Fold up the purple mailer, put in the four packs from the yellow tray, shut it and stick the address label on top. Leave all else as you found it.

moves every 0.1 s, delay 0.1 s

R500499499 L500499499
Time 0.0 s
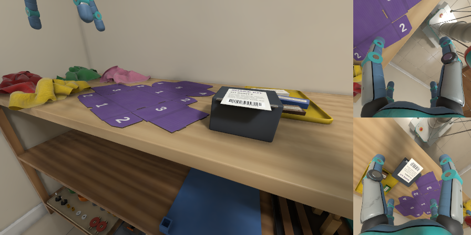C525 R537476304499600500412499547126t500427623i572500623m500572623r428500623e586435252 L457491315499600499588500453126t500573623i573500623m500427623r427500623e386450306 E529525

R500497499 L500497499
R499493499e501503503 L499493499e500498501
R499487499e501502505 L499488499e500494502
R499483499e501497505 L500483499e501489503
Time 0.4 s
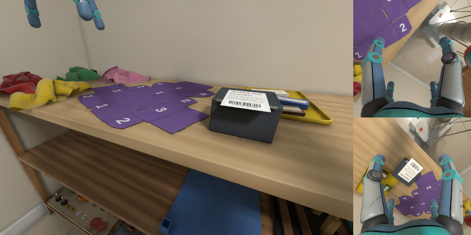C525 R537476304499600500412499547126t500427623i572500623m500572623r428500623e586437252 L457490315499600499588500453126t500573623i573500623m500427623r427500623e386451306 E529525

R500479499e500492504 L500478499e501486503
R500475499e499489503 L500475499e501485503
R499474499e498487503 L499474499e501484502
R499475499e498485502 L499475499e501483502
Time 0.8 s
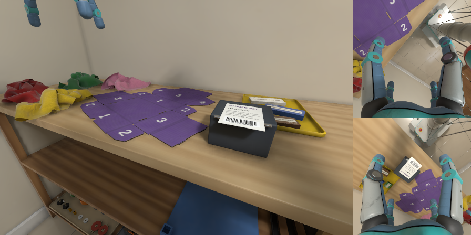C525 R537475304499600500412499547126t500427623i572500623m500572623r428500623e586443254 L457489315499600499588500453126t500573623i573500623m500427623r427500623e387454307 E529525

R500478499e499485501 L500478499e501483502
R500479499e499486501 L500479500e501484501
R499480500e498487501 L500480500e501485501
R499483500e499488501 L500483499e500486501
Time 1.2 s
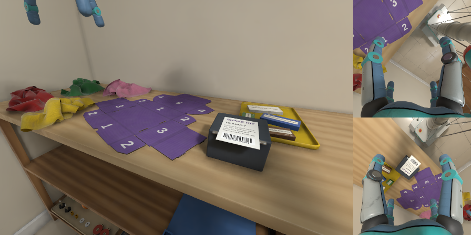C525 R537474304499600500412499547126t500427623i572500623m500572623r428500623e585445254 L457489315499600499588500453126t500573623i573500623m500427623r427500623e388455308 E529525

R500483499e500487501 L500483499e500486501
R500481499e500487501 L500481499e500486501
R500481499e499486501 L499480499e500485501
R499481499e499486501 L499481500e500485501
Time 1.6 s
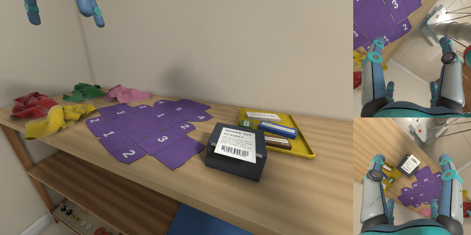C525 R537474304499600501412499547126t500427623i572500623m500572623r428500623e585447255 L457489315499600499588500453126t500573623i573500623m500427623r427500623e388457309 E529525

R499482499e499487502 L500482500e501485502
R500480499e499486502 L500480499e501484502
R500479499e499484501 L500479499e500484501
R499481499e499486501 L499481499e500485501
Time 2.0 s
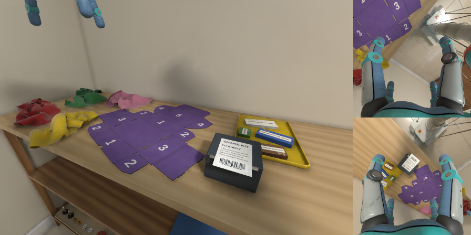C525 R537475304499600501412499547126t500427623i572500623m500572623r428500623e584449256 L457489316499600499588500453126t500573623i573500623m500427623r427500623e388458309 E529525

R499482499e499487502 L499482499e500485501
R500481499e500486502 L500481499e501484502
R500479499e499484502 L500479499e501484502
R499478499e498484502 L500478499e501484502
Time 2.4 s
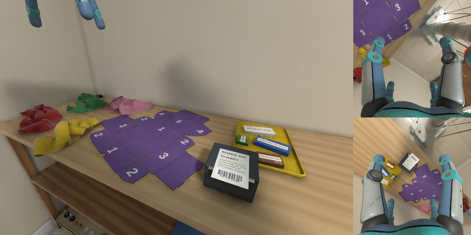C525 R537475304499600500412499547126t500427623i572500623m500572623r428500623e584452256 L457490316499600499588500453126t500573623i573500623m500427623r427500623e389460310 E529525

R499480499e498487502 L499480499e501485502
R500485499e500490502 L499485499e500487501
R500490500e500495502 L500490499e500492502
Re499501502 Le501500503
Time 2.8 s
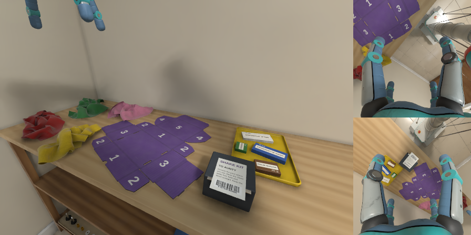C525 R537476304499600501412499547126t500427623i572500623m500572623r428500623e584454257 L457491316499600499588500453126t500573623i573500623m500427623r427500623e389462311 E529525

hold
hold
hold
hold
E501502
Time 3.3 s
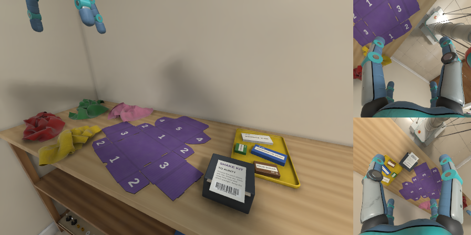C525 R537477304499600501412499547126t500427623i572500623m500572623r428500623e583455258 L457492316499600499588500453126t500573623i573500623m500427623r427500623e389463311 E529525

E511517
E527540
E539558
E538557
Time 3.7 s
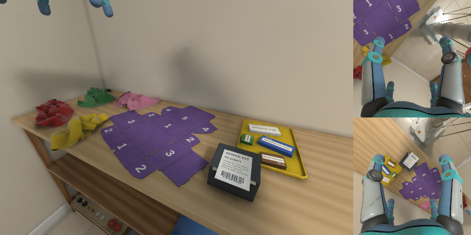C531 R542475302499600501415499553126t500427623i572500623m500572623r428500623e585453253 L463489319499600499585500447126t500573623i573500623m500427623r427500623e395460319 E532530

E525538
hold
hold
hold
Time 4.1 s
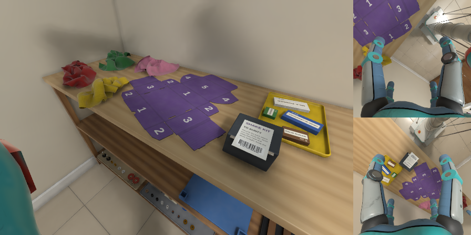C540 R550471299499600501421499562126t500427623i572500623m500572623r428500623e588449245 L473485324499600500579500438126t500573623i573500623m500427623r427500623e406456331 E539540

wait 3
E497500
E482499
E455498
E424496
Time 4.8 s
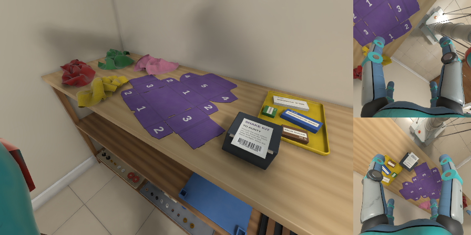C540 R549471300499600501420499560126t500427623i572500623m500572623r428500623e587449246 L471485323499600500580500440126t500573623i573500623m500427623r427500623e404456329 E538540

E393494
E369493
E353492
E346491
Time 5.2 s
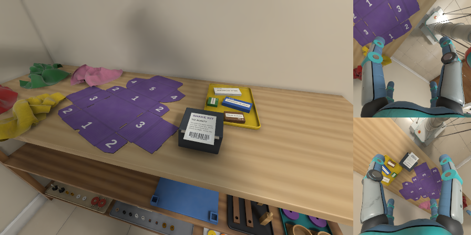C539 R516471312499600500403499524126t500427623i572500623m500572623r428500623e573449278 L436486302499600499597500476126t500573623i573500623m500427623r427500623e371457281 E514539

E348491
E360492
E380493
R501498499 E408495
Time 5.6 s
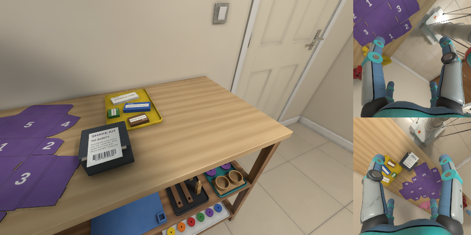C537 R461472301499600500409499459126t500427623i572500623m500572623r428500623e527450310 L404487245500600499591500541126t500573623i573500623m500427623r427500623e366458188 E476537

E442497
hold
hold
hold
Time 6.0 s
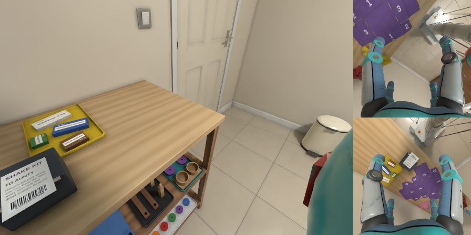C536 R440472284499600500427499432126t500427623i572500623m500572623r428500623e499450313 L403487212500600499573500568126t500573623i573500623m500427623r427500623e385458147 E458536

hold
hold
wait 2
B500500498
B499500493
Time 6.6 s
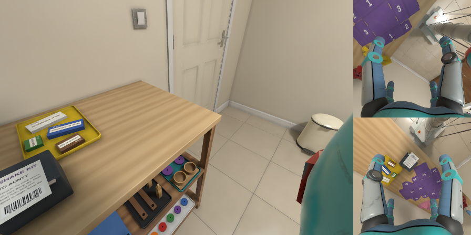C536 R439472284499600500428499431126t500427623i572500623m500572623r428500623e498450313 L403487211500600499573500569126t500573623i573500623m500427623r427500623e386458145 E457535

B498500486
B497500478
B495499472
B494498466
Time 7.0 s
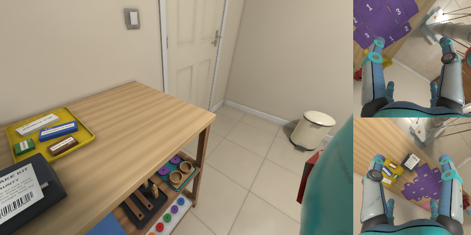C536 R439472283499600500428499431126t500427623i572500623m500572623r428500623e497450313 L403487211500600499573500569126t500573623i573500623m500427623r427500623e387458144 E457535

L501498500 B494497460
B493496454
R500500502 B492495448
B491494440
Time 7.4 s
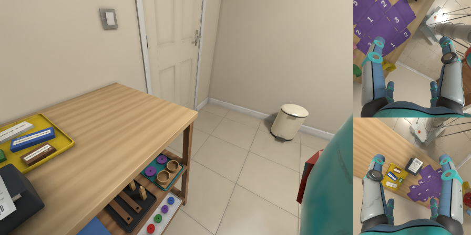C536 R439472284499600500428499431126t500427623i572500623m500572623r428500623e496450313 L403487211500600499573500569126t500573623i573500623m500427623r427500623e387458144 E457535

L500499500 B491493434
B490491427
R501499501 B489490420
B489488412
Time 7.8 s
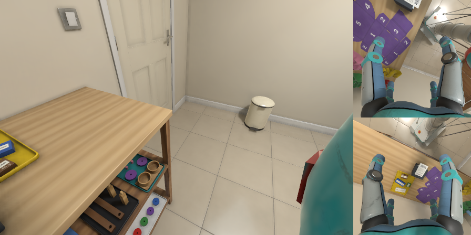C536 R439473284499600500428499431126t500427623i572500623m500572623r428500623e496451313 L403487211500600499573500569126t500573623i573500623m500427623r427500623e387458144 E457535

L501499500 B490486406
B490485400
B490484395
B490482393
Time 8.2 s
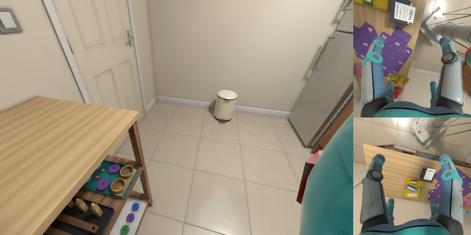C536 R440473284499600500428499431126t500427623i572500623m500572623r428500623e495451313 L403487211500600499573500569126t500573623i573500623m500427623r427500623e388458143 E457535

B490480394
R500499500 L500499500 B489478394
B489476392
B488473389
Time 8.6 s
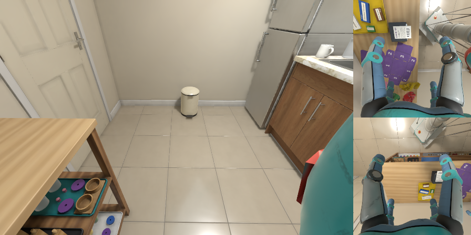C536 R440473284499600500428499431126t500427623i572500623m500572623r428500623e495451314 L403487212500600499573500569126t500573623i573500623m500427623r427500623e388458143 E457535

R501499501500501500500 L500499501500501500500 B488471391
B488469392
B488467394
B488465395
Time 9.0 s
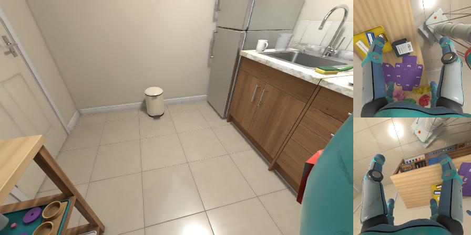C536 R440472284499600500427499432126t500427623i572500623m500572623r428500623e495451314 L403487212500600499573500568126t500573623i573500623m500427623r427500623e388459143 E457535

L501499500 B488462397
B489460402
B489458408
B489455418
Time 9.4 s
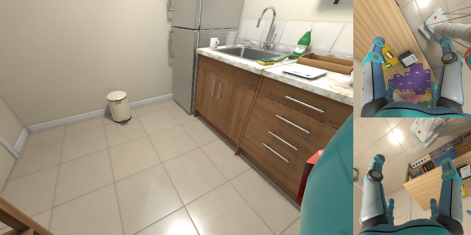C536 R440472284499600500427499432126t500427623i572500623m500572623r428500623e495451314 L404487212500600499573500568126t500573623i573500623m500427623r427500623e388459143 E457535

L500499498 B489453423
R500498498 B489451425
B490448435
B490447439
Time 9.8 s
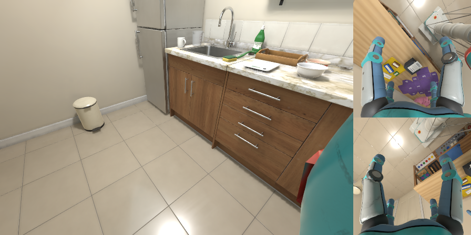C536 R440472284499600500427499432126t500427623i572500623m500572623r428500623e496451314 L404487211500600499573500568126t500573623i573500623m500427623r427500623e387458144 E457535

L500499500500499500500 B491445449
R500499499500499500500 B492443459
B492442462
R501498498 B493441466
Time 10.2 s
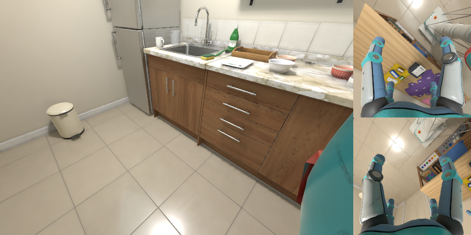C536 R440473284499600499427499431126t500427623i572500623m500572623r428500623e498451313 L404487212500600499573500569126t500573623i573500623m500427623r427500623e386458146 E457535

L502498497 B495441463
B497440466
B499439480
R499500500 B497439495
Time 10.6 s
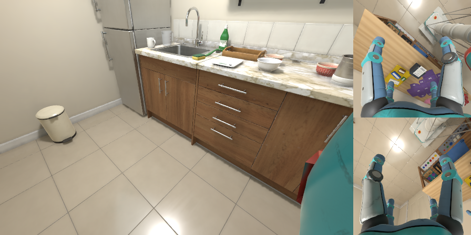C536 R440472284499600500428499431126t500427623i572500623m500572623r428500623e498451313 L404487211500600499573500569126t500573623i573500623m500427623r427500623e386458146 E457535

B492439506
L504497493 B486440507
B482442512
R501499500 B477443521
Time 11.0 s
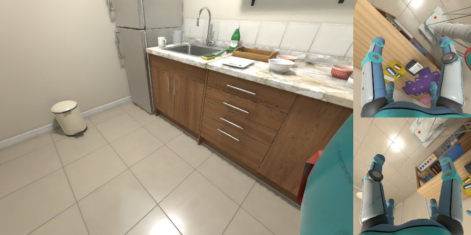C536 R440472284499600500428499431126t500427623i572500623m500572623r428500623e499451315 L404487211500600499572500569126t500573623i573500623m500427623r427500623e384458149 E457535

B473445530
R499499498 B468446538
B464449541
L502498498 B460452545
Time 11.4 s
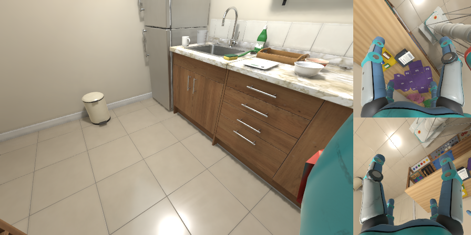C536 R439473284499600499428499431126t500427623i572500623m500572623r428500623e499451315 L404487211500600499573500569126t500573623i573500623m500427623r427500623e383458150 E457535

B456455551
R499499500 B453457556
B451460556
B450465555
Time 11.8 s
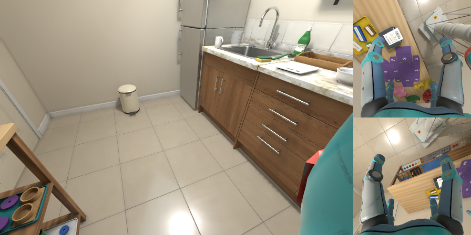C536 R439472283499600500428499431126t500427623i572500623m500572623r428500623e499451315 L404487211500600499572500569126t500573623i573500623m500427623r427500623e382458151 E457535

L501499500 B450468555
B452471556
R500499499 B454475552
B457478548
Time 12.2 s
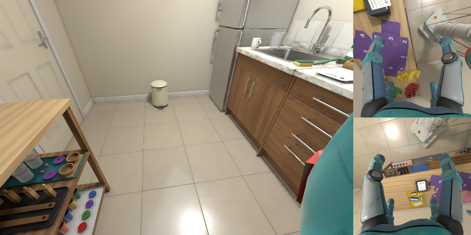C536 R439472283499600500428499431126t500427623i572500623m500572623r428500623e499451315 L404487211500600499572500569126t500573623i573500623m500427623r427500623e383458151 E457536

B460481543
B465484537
B470486531
L499499501 B475487523
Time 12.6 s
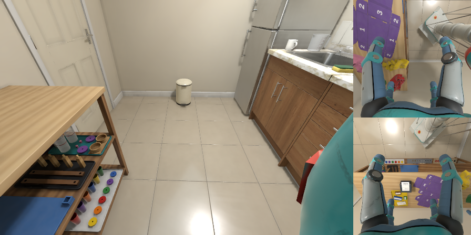C536 R439472283499600500428499431126t500427623i572500623m500572623r428500623e498451315 L404487211500600499573500569126t500573623i573500623m500427623r427500623e384458149 E457536

L499499502 B480489514
B486490505
B491491499
B497491497
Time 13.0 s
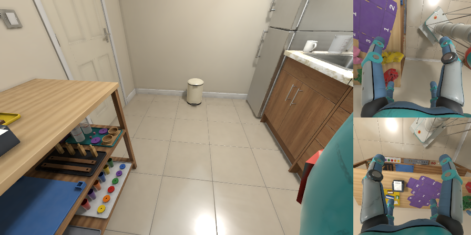C536 R439472283499600500428499431126t500427623i572500623m500572623r428500623e498450313 L403487211500600499573500569126t500573623i573500623m500427623r427500623e386458146 E457536

B504491502
R500499501 B511491516
B518491536
R499499500 B524492556
